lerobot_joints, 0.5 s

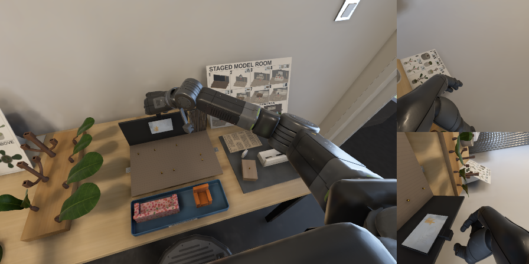R joints 59 22 -65 84 54 -43 -50, 595 14 190, 70 2 -72, -2 100 1, 15, tips 15 26 124, 15 68 125, 7 44 67, -10 41 59, -22 40 53. L joints -26 12 74 128 103 -51 44, 249 485 377, 81 -57 13, -57 -82 -3, 96, tips 15 12 123, 21 -106 124, 4 -106 125, -13 -107 122, -28 -104 102. Torso joints 371. Base. Head -14 50. Camera 65 -17 664, 62 -16 -77, -25 -97 0
{"right_j1.pos": 59.2, "right_j2.pos": 21.9, "right_j3.pos": -65.0, "right_j4.pos": 84.4, "right_j5.pos": 53.6, "right_j6.pos": -42.9, "right_j7.pos": -49.9, "right_grip.pos": 15, "right_thumb_x.pos": 14.7, "right_thumb_y.pos": 26.3, "right_thumb_z.pos": 123.7, "right_index_x.pos": 15.2, "right_index_y.pos": 68.1, "right_index_z.pos": 124.9, "right_middle_x.pos": 6.6, "right_middle_y.pos": 43.8, "right_middle_z.pos": 67.2, "right_ring_x.pos": -10.3, "right_ring_y.pos": 40.7, "right_ring_z.pos": 59.3, "right_little_x.pos": -21.8, "right_little_y.pos": 39.7, "right_little_z.pos": 52.8, "left_j1.pos": -26.3, "left_j2.pos": 11.6, "left_j3.pos": 73.8, "left_j4.pos": 128.4, "left_j5.pos": 103.4, "left_j6.pos": -51.2, "left_j7.pos": 43.7, "left_grip.pos": 100, "left_thumb_x.pos": 15.1, "left_thumb_y.pos": 12.0, "left_thumb_z.pos": 123.1, "left_index_x.pos": 21.1, "left_index_y.pos": -105.6, "left_index_z.pos": 124.2, "left_middle_x.pos": 4.0, "left_middle_y.pos": -106.2, "left_middle_z.pos": 125.3, "left_ring_x.pos": -12.6, "left_ring_y.pos": -106.9, "left_ring_z.pos": 121.5, "left_little_x.pos": -28.1, "left_little_y.pos": -104.4, "left_little_z.pos": 102.2, "t1.pos": 371.0, "forward.pos": 0.0, "left.pos": 0.0, "turn_left.pos": 0.0, "pan.pos": -14.3, "tilt.pos": 50.4}

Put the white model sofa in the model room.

{"right_j1.pos": 59.4, "right_j2.pos": 21.9, "right_j3.pos": -64.9, "right_j4.pos": 84.5, "right_j5.pos": 53.7, "right_j6.pos": -43.1, "right_j7.pos": -49.8, "right_grip.pos": 18, "right_thumb_x.pos": 15.0, "right_thumb_y.pos": 22.9, "right_thumb_z.pos": 125.1, "right_index_x.pos": 15.2, "right_index_y.pos": 72.1, "right_index_z.pos": 125.8, "right_middle_x.pos": 6.1, "right_middle_y.pos": 43.4, "right_middle_z.pos": 74.8, "right_ring_x.pos": -10.3, "right_ring_y.pos": 40.7, "right_ring_z.pos": 63.5, "right_little_x.pos": -21.8, "right_little_y.pos": 39.8, "right_little_z.pos": 56.4, "left_j1.pos": -26.3, "left_j2.pos": 11.6, "left_j3.pos": 73.8, "left_j4.pos": 128.4, "left_j5.pos": 103.4, "left_j6.pos": -51.2, "left_j7.pos": 43.7, "left_grip.pos": 100, "left_thumb_x.pos": 15.0, "left_thumb_y.pos": 11.9, "left_thumb_z.pos": 123.1, "left_index_x.pos": 21.1, "left_index_y.pos": -105.6, "left_index_z.pos": 124.2, "left_middle_x.pos": 4.0, "left_middle_y.pos": -106.2, "left_middle_z.pos": 125.3, "left_ring_x.pos": -12.6, "left_ring_y.pos": -106.9, "left_ring_z.pos": 121.5, "left_little_x.pos": -28.1, "left_little_y.pos": -104.4, "left_little_z.pos": 102.2, "t1.pos": 371.0, "forward.pos": 0.0, "left.pos": 0.1, "turn_left.pos": 0.0, "pan.pos": -14.3, "tilt.pos": 50.4}
